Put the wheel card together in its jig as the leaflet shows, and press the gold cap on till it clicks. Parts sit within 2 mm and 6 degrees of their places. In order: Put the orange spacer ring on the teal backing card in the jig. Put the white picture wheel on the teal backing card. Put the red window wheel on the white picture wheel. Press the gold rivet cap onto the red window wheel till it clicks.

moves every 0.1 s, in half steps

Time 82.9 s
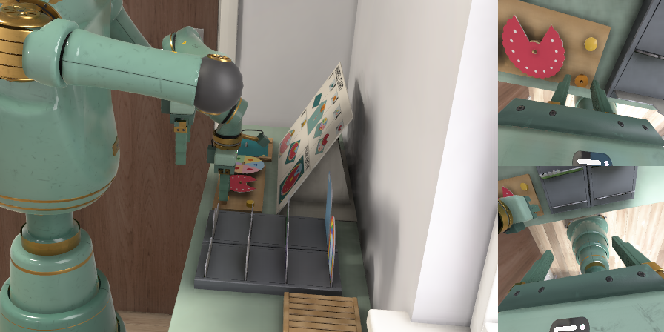C525 R473653585500600500498500400110e488592515 L495699623500600500493500400038e446643677

L499512499
hold
hold
L499500501500500500474
hold
hold
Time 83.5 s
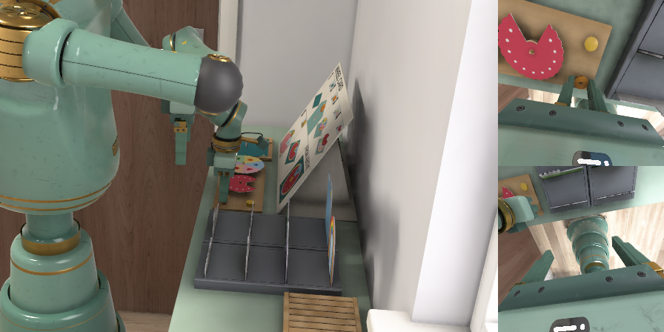C525 R473653585500600500498500400110e488592515 L494700622500600500493500400025e446643676

L500498500
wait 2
L500486500
L500472506
L504466531
L508470560
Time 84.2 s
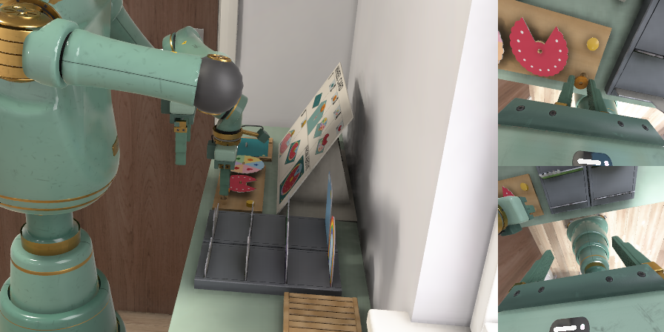C525 R473653585500600500498500400110e488592515 L495695625500600500493500400025e446641680

L511484584
L514496600
L516502607e471474548
L514502606e471476542
L514502606
